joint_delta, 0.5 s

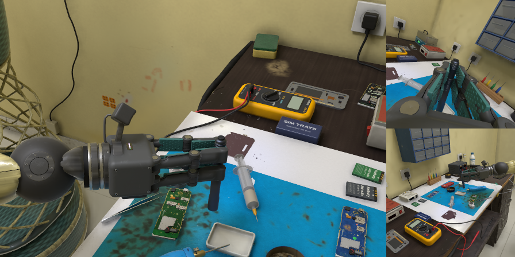R joints 70 62 102 104 33 5 40, 898 -233 162, 78 61 -11, 62 -77 13, 16. Torso joints 511. Camera 1072 -665 570, -34 72 -60, 91 42 0

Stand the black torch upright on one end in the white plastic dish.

R294468730512333547631484
